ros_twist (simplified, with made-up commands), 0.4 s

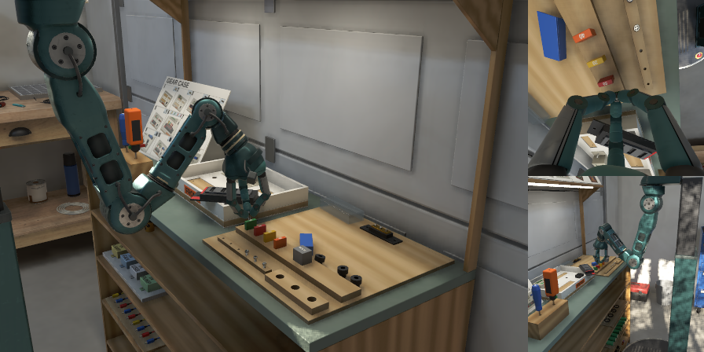R 431 -75 922, 12 3 -99, -61 79 -5, 5, tips 0 -10 152, 10 6 152, -9 5 152. Base. Camera -194 -1018 1389, 55 77 -32, 81 -58 -1

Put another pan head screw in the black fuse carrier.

twist: {linear: {x: 0.156, y: 0.117, z: 0.047}, angular: {x: 0.20, y: 0.41, z: 0.15}}
gripper: {position: 0.000}
thumb: {thumb_x: 0.000, thumb_y: 0.000, thumb_z: 0.000}
index: {index_x: 0.000, index_y: 0.000, index_z: 0.000}
middle: {middle_x: 0.000, middle_y: 0.000, middle_z: 0.000}
cmd_vel: {linear: {x: 0.000, y: 0.000}, angular: {z: 0.000}}
